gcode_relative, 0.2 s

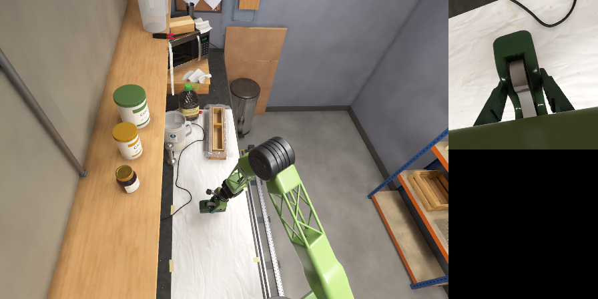R 792 169 82, 17 38 -91, 91 -41 0, 57. Base. Camera 285 498 1443, 49 -35 -80, -49 -87 8

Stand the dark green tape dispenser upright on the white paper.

G91 G1 X-0.1 Y-0.4 Z-4.8 A0.0 B0.0 C0.0 S46.8
